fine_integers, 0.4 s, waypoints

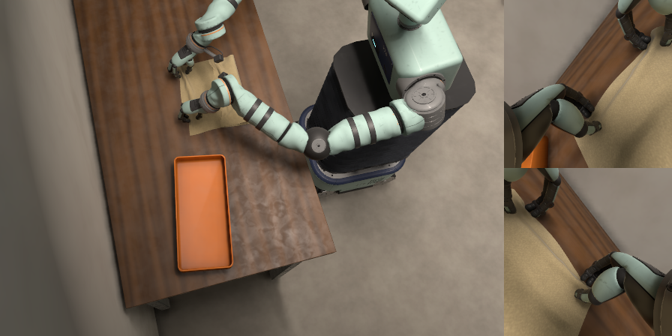R 732 -126 13, 0 0 -100, 99 14 0, 16, tips 12 24 105, 18 53 106, 3 53 105. L 731 34 13, 0 -1 -100, -99 14 0, 18, tips 13 -24 105, 18 -56 105, 4 -53 105. Base. Camera 812 644 1234, -17 -31 -93, -97 24 9
73150,-12581,1284,20600,23667,12,1640,1245,2398,10464,1800,5269,10586,335,5328,10507,73144,3412,1255,20605,-23622,105,1817,1267,-2374,10454,1779,-5594,10521,357,-5307,10548,0,0,0

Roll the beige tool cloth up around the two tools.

73182,-12627,1028,20668,23744,-131,128,1247,3016,10469,1805,4219,10577,336,4521,10509,73193,3446,974,20592,-23577,-65,451,1272,-3035,10466,1785,-4871,10528,357,-4413,10553,7,14,0
